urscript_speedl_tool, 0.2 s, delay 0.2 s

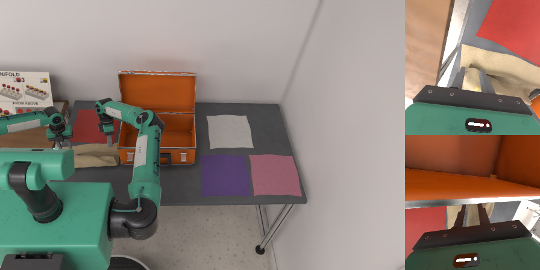R -387 1258 957, 3 92 -39, 35 -37 -86, 25. L -609 1271 930, 4 99 -12, 96 0 28, 35. Base. Camera 1329, 6 77 64, 100 -8 0

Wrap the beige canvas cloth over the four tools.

speedl(in_tool([0.006, -0.020, 0.001, 0.04, 0.03, -0.70]), a=5) # right
rq_move(189) # right
speedl(in_tool([0.033, 0.010, 0.001, 0.01, -0.29, -0.01]), a=5) # left
rq_move(166) # left
set_base([0.000, 0.000, 0.00])
